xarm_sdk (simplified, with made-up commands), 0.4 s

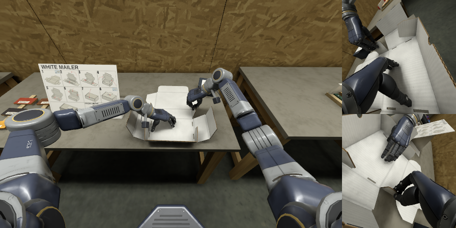R 640 -132 64, 17 -10 -98, 8 99 -9, 0, tips 16 37 124, 27 50 125, 6 50 124, -9 40 58, -21 40 53. L 531 42 13, 1 -2 -100, -29 96 -2, 96, tips 16 16 122, 21 -103 125, 4 -111 123, -13 -107 121, -28 -103 103. Base. Head 0 48. Camera 110 0 591, 67 0 -74, 0 -100 0
right.set_servo_cartesian([640.5, -132.4, 64.3, -175.0, 10.2, 176.3])
right.set_gripper_position(0)
right.move_thumb(15.8, 37.4, 124.3)
right.move_index(27.2, 49.6, 125.5)
right.move_middle(6.2, 50.4, 124.2)
right.move_ring(-9.4, 40.2, 58.4)
right.move_little(-21.1, 39.8, 52.9)
left.set_servo_cartesian([530.6, 42.4, 12.7, -178.6, 0.0, -163.1])
left.set_gripper_position(850)
left.move_thumb(15.8, 15.6, 121.8)
left.move_index(20.8, -103.2, 125.1)
left.move_middle(3.5, -111.4, 122.7)
left.move_ring(-12.6, -107.2, 121.2)
left.move_little(-28.1, -103.1, 102.9)
base.move(0.0, 0.0, 0.0)
head.move(0.0, 47.9)

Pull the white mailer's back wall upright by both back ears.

right.set_servo_cartesian([595.8, -128.6, 76.2, -171.4, 13.8, 177.8])
right.move_thumb(18.1, 62.6, 113.3)
right.move_index(19.9, 36.1, 120.0)
right.move_middle(5.1, 42.4, 120.1)
right.move_ring(-10.4, 41.2, 57.1)
right.move_little(-21.0, 40.4, 52.0)
left.set_servo_cartesian([528.0, 46.4, -3.9, -180.0, -0.5, -163.4])
left.set_gripper_position(821)
left.move_thumb(14.6, 5.8, 124.7)
left.move_index(20.9, -102.7, 124.9)
left.move_middle(4.2, -105.1, 125.7)
left.move_little(-28.4, -104.2, 101.7)
base.move(-0.1, 0.0, 0.0)
